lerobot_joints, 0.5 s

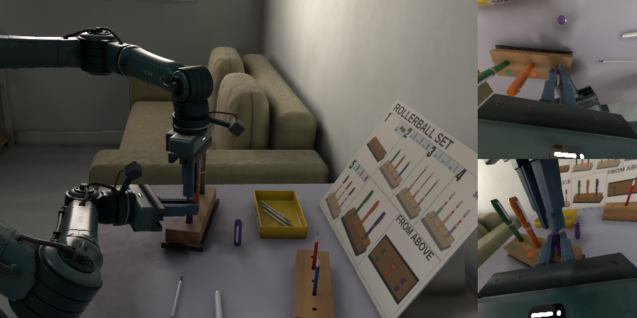R joints 54 14 -96 100 -28 -78 -85, 512 50 78, 96 19 -19, 20 -98 1, 13. L joints 87 17 -90 79 -93 89 -148, 511 50 120, 0 0 -100, -49 -87 0, 11. Torso joints 325. Base. Camera 373 -798 548, 24 89 -39, 97 -25 5
{"right_j1.pos": 54.1, "right_j2.pos": 14.2, "right_j3.pos": -96.4, "right_j4.pos": 99.8, "right_j5.pos": -27.8, "right_j6.pos": -77.7, "right_j7.pos": -84.9, "right_grip.pos": 12, "left_j1.pos": 87.1, "left_j2.pos": 17.4, "left_j3.pos": -89.8, "left_j4.pos": 78.9, "left_j5.pos": -92.5, "left_j6.pos": 89.1, "left_j7.pos": -148.1, "left_grip.pos": 10, "t1.pos": 325.5, "forward.pos": 0.0, "left.pos": 0.0, "turn_left.pos": 0.0}

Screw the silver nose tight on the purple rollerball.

{"right_j1.pos": 54.2, "right_j2.pos": 14.2, "right_j3.pos": -96.6, "right_j4.pos": 99.8, "right_j5.pos": -27.7, "right_j6.pos": -78.0, "right_j7.pos": -85.5, "right_grip.pos": 0, "left_j1.pos": 87.2, "left_j2.pos": 17.2, "left_j3.pos": -90.1, "left_j4.pos": 78.8, "left_j5.pos": -92.7, "left_j6.pos": 89.3, "left_j7.pos": -150.6, "left_grip.pos": 21, "t1.pos": 325.5, "forward.pos": 0.0, "left.pos": 0.1, "turn_left.pos": 0.0}
